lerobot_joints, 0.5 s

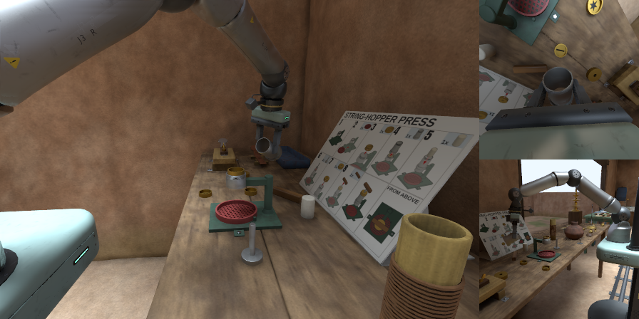R joints -24 49 29 68 -13 62 5, 531 448 917, -4 18 -98, -68 71 16, 50. Torso joints 458. Base. Camera 382 -229 1052, 9 96 -25, 100 -9 -1
{"j1.pos": -23.9, "j2.pos": 48.8, "j3.pos": 28.5, "j4.pos": 67.7, "j5.pos": -13.3, "j6.pos": 62.1, "j7.pos": 5.1, "grip.pos": 46, "t1.pos": 457.9, "forward.pos": 0.0, "left.pos": 0.0, "turn_left.pos": 0.0}

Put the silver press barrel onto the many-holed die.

{"j1.pos": -23.2, "j2.pos": 46.6, "j3.pos": 35.4, "j4.pos": 66.0, "j5.pos": -26.7, "j6.pos": 87.4, "j7.pos": -38.3, "grip.pos": 37, "t1.pos": 458.3, "forward.pos": 0.0, "left.pos": 0.0, "turn_left.pos": 0.0}
